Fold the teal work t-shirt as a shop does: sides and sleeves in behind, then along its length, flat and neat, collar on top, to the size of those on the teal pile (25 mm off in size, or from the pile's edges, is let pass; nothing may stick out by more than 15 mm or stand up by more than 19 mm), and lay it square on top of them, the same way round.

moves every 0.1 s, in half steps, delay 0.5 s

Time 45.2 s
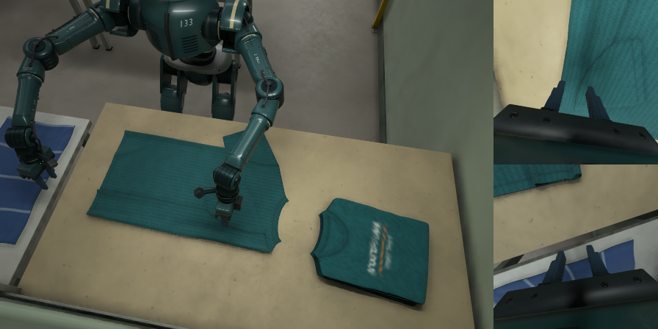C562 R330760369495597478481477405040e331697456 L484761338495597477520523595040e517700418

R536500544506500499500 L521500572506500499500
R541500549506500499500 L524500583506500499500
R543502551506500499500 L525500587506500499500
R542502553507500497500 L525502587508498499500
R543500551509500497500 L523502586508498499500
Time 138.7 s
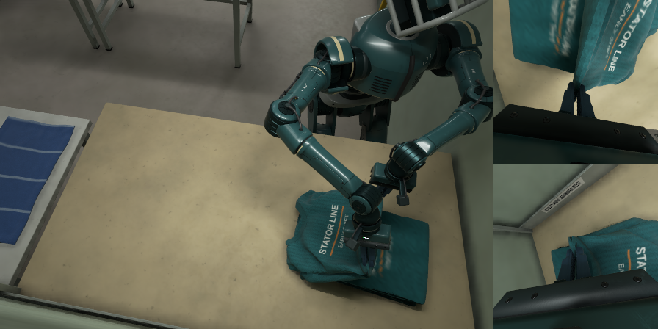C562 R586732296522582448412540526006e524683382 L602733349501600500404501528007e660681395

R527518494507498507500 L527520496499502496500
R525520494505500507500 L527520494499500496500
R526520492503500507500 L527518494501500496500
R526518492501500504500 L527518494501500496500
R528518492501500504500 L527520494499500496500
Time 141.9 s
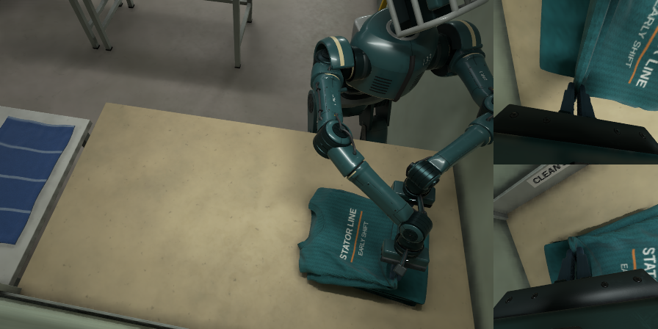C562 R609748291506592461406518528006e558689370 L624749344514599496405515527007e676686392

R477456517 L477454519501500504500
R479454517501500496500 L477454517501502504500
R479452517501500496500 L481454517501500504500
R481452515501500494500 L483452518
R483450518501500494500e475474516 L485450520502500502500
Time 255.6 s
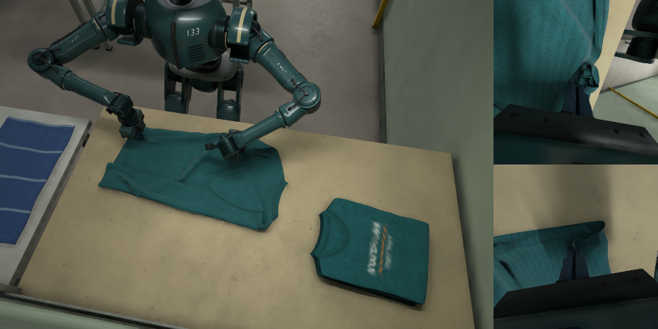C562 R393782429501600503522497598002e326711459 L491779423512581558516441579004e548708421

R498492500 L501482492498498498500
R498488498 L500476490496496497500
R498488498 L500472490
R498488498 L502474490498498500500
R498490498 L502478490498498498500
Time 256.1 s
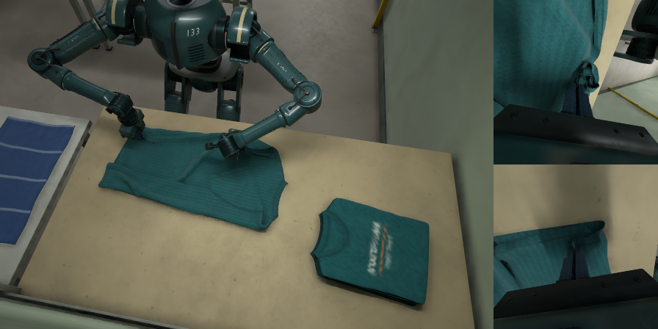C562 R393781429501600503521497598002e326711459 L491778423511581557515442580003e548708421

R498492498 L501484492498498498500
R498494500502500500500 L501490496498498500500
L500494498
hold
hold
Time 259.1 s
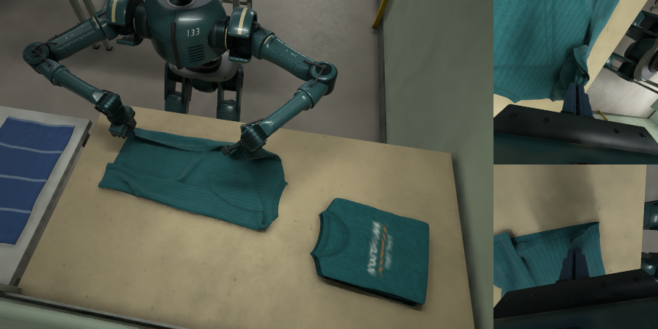C562 R388771426502599511521489597002e324705460 L501747401491589545481454587003e558695430

R493500491504500499500 L491514452494480497500
R493502491 L491518454494480497500
R495502493504500501500 L490520458496484497500
R495502493 L490524460496486497500
R495506493504500499500 L489530464494488497500
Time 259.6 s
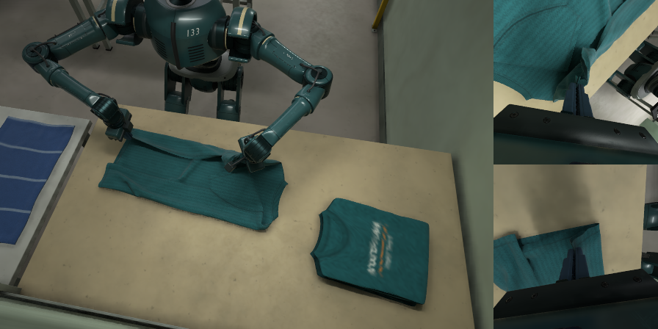C562 R386770423503599514521485597002e324705460 L499747387484591539464458584003e554695426

R497508495 L491534468494488497500
R499508496502500500500 L490534472496488497500e482508487
R497506495502500500500 L491532476496490499500e485504490
R496506497 L495526483496494499500
L496518489498496500500
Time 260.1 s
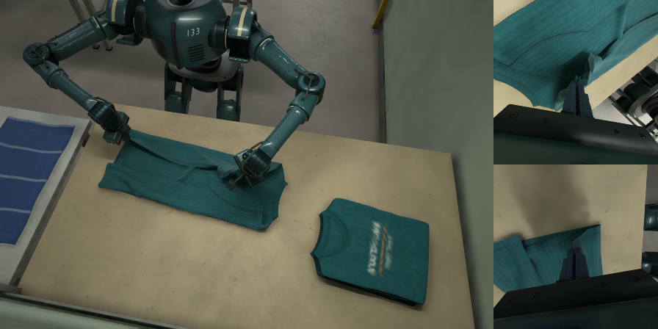C562 R385771421503598518521482596002e325705459 L496753375480592533450462578003e548697420

R500502498 L499510496
L500504498500498500500
hold
hold
hold
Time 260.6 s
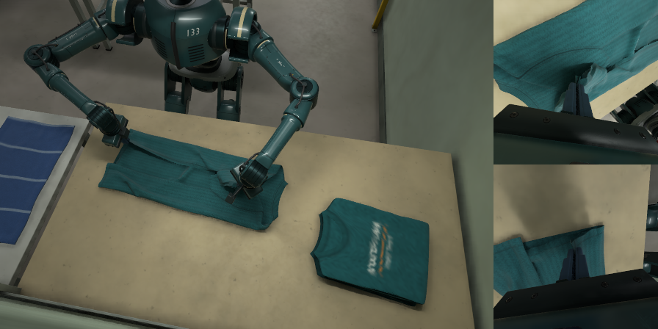C562 R384773420504598520521479596002e326706458 L494761368479594527442465574003e543699417

R498502500502500500500 L499502496
R498502498 L499506492500498500500
R497504495 L500512488
R495506493502502500500 L500516484498496500500
R493508493504502499500 L501522480498494498500
R493508493 L501526478
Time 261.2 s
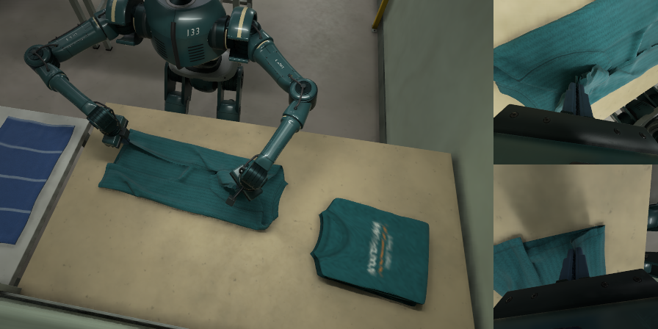C562 R384773420504598520521480596002e326706458 L494763367478594527441466573003e543700417

R495510493502502500500 L499526478500496500500
R495510493504502501500 L501526480500494500500
R493510493 L501528482
R493510495504500499500 L500528484500496500500
R495510495 L500526486
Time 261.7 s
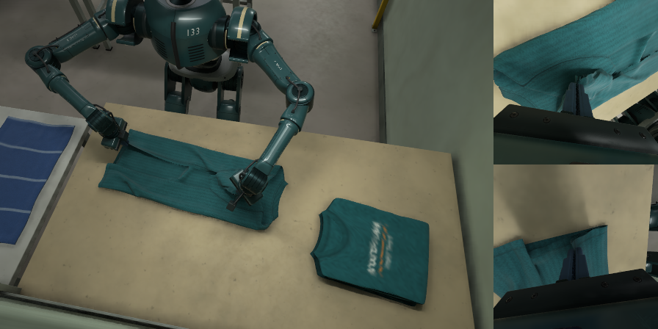C562 R383774418504597522522477595002e327707457 L494766364478594526439466572003e540701415

R497510495502500500500 L502524488498496500500
R496508497502500500500 L501518492
R496506499 L501514496
hold
hold
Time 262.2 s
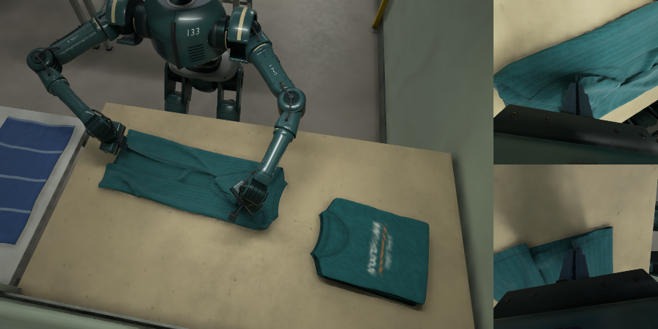C562 R381777416505597525522474594002e327708456 L494774358477594526436466569003e534706412

hold
L500500498
R500500498500500500532 L500500498500500500532
R499500494 L501500496
R497500491 L503500492
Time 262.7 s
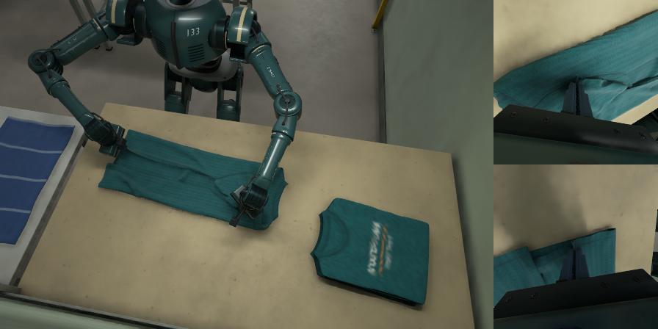C562 R380779416505596527522473594002e328709456 L494778357477594525435466568003e532708411

R497500491 L505500493
R499500492 L505500493
R499500492 L505500493
R497500491 L503502492
R497500493 L503502492
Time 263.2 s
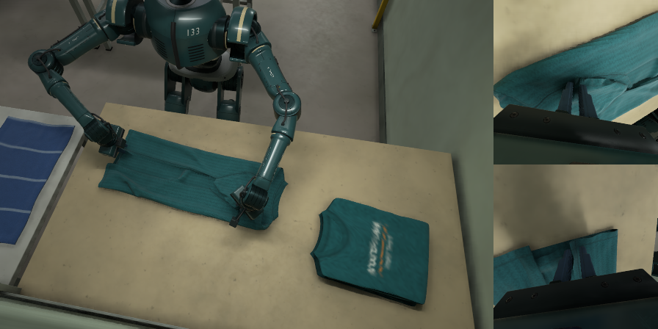C562 R380779415505596527522473594020e328709456 L494778356477594524435466568017e532708411

R497498491 L503500490
R498498486 L508498485
R497498481 L511498481
R493494477500498500500 L512496477500498498500
R490484472496492499500 L512488477499496496500
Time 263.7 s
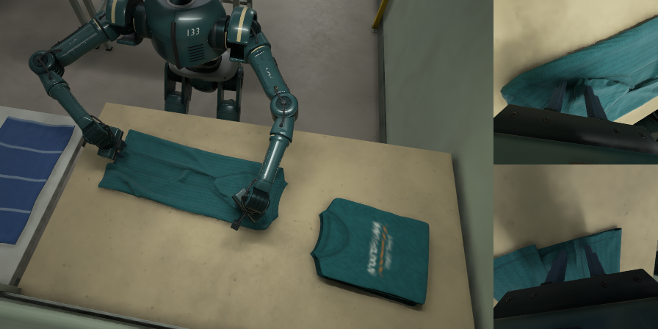C562 R379779413505596527522473594034e329709455 L495779354477594525435466568035e529709410

R490466470490484498500 L511470481493496493500
R492454472484476498500 L508456487490494488500
R494460475484472498500 L505456493492492489500
R493474479488470498500 L503466496493490491500
R493484481492468499500 L500476498495490493500
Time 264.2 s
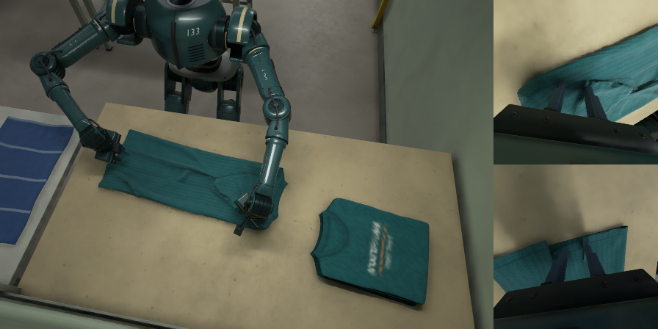C562 R378778408505596526521473594034e331709453 L498778349477594524434467568035e524709408

R495488481494466499500 L498480502497490495500
R495490481494466499500 L495480503497490495500
R493492483494466501500 L495482507497490495500
R495492483494466501500 L493484509497490495500
R495494483494468501500 L492484511497490495500
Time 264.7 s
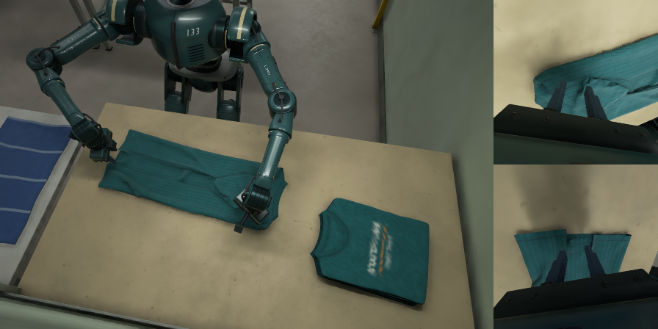C562 R376768401502599516497484599034e330705453 L499768346484597516427478565035e527703409

R495494483494468499500 L490486511497490495500
R495494483494466499500 L488486512497488495500
R495494483494466501500 L485486518497488495500
R494494485494468501500 L483488520497490495500
R494496487494468499500 L483488522497490495500
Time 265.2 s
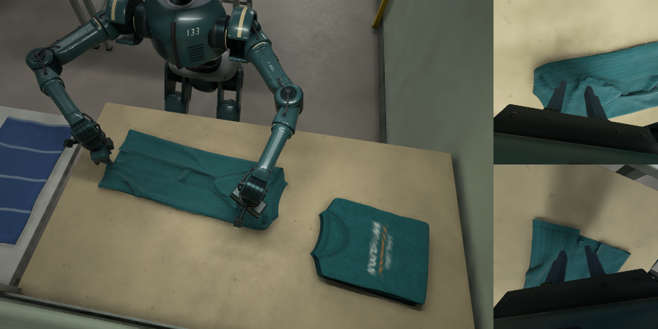C562 R375766396497599510465490593034e331703451 L498763348487599512420483558035e532699411

R494496487494466499500 L480490523497490495500e509482505
R496496487494466501500 L478492525497490495500
R496496487494466501500e498488502 L477492529497490495500
R496498489496468499500e498490502 L477492531497490495500
R498498490496468499500 L474494535497490495500
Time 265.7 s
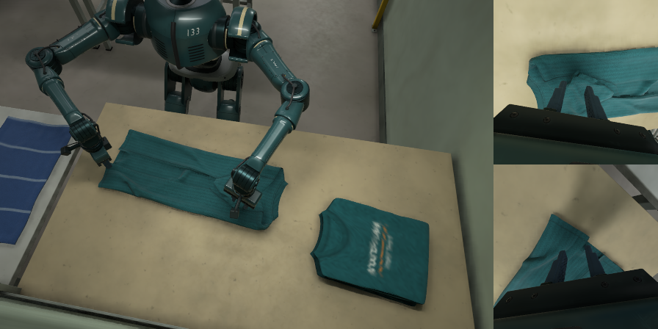C562 R373764392495600503438494578034e332702451 L494759353491599507414489550035e536696413

R497498491494466501500 L472496536497490493500
R499498494494468501500 L472496538497490495500
R499500494494472499500 L472498538499492496500
R499500496496476499500 L477498533499492496500
R498500498496482499500 L480500525
